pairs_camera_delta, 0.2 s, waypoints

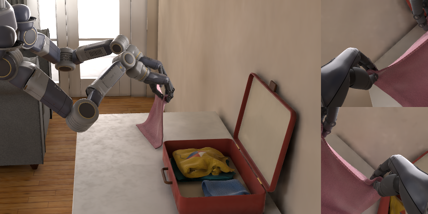R 13 -35 2004, 25 87 43, 91 -36 21, 0, tips 7 47 121, 18 56 125, 4 62 128, -12 52 122, -27 53 109. L -10 -96 2167, 27 91 32, -96 23 17, 0, tips 12 -46 121, 18 -56 125, 4 -58 126, -12 -50 121, -28 -52 109. Base. Camera 858, 2 -94 -35

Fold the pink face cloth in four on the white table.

R: position x=+21 y=+12 z=+6 rotation rx=-0.4 ry=-0.3 rz=+1.0 thumb thumb_x=+13 thumb_y=+26 thumb_z=-15 index index_x=+2 index_y=-20 index_z=-9 middle middle_x=+1 middle_y=-16 middle_z=-7 ring ring_x=+0 ring_y=-1 ring_z=-1 little little_x=+0 little_y=+0 little_z=+0 | L: position x=+20 y=+12 z=+9 rotation rx=+0.0 ry=-0.7 rz=+1.0 thumb thumb_x=+7 thumb_y=-27 thumb_z=-16 index index_x=+2 index_y=+20 index_z=-9 middle middle_x=+1 middle_y=+11 middle_z=-6 ring ring_x=+0 ring_y=+0 ring_z=+0 little little_x=+0 little_y=+0 little_z=+0 | base forward=+0 left=+0 turn_left=+0.0
